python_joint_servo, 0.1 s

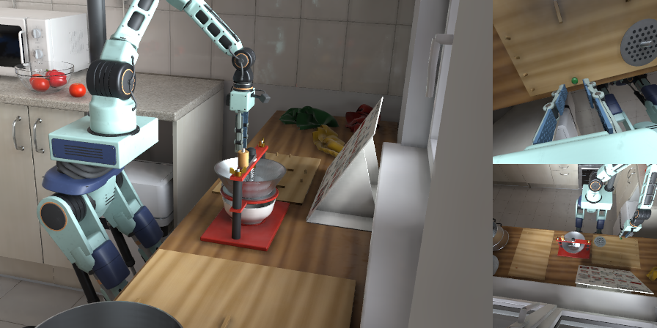R joints -87 40 -56 119 47 47 2, 340 283 79, 0 0 -100, 0 -100 0, 41. Torso joints 345. Base. Camera 794 -1444 663, -23 91 -34, 97 26 3
arm.servo_j([-1.522, 0.703, -0.973, 2.070, 0.825, 0.816, 0.037])
arm.gripper.move(0.041)
torso.move(0.345)
base.move(0.000, 0.000, 0.000)

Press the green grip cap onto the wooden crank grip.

arm.servo_j([-1.513, 0.704, -0.962, 2.073, 0.837, 0.806, 0.026])
